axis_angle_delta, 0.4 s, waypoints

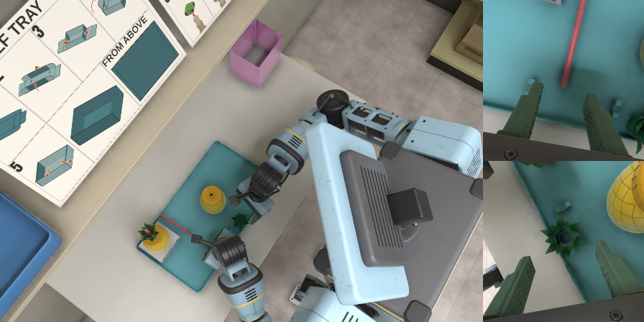R 391 79 102, 10 36 -93, 96 -27 0, 64. L 419 225 70, 35 2 -94, 3 -100 -1, 44. Base. Camera 210 336 1495, 19 -26 -94, -83 -56 -2

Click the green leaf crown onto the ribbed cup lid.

right position: 0.5 1.6 -3.5; rotation: 0.38 -0.93 -0.01 0.1
left position: 1.5 -0.3 -3.2; rotation: 0.17 -0.18 -0.97 0.5; gripper: 3.7
base: 0.0 0.0 0.0
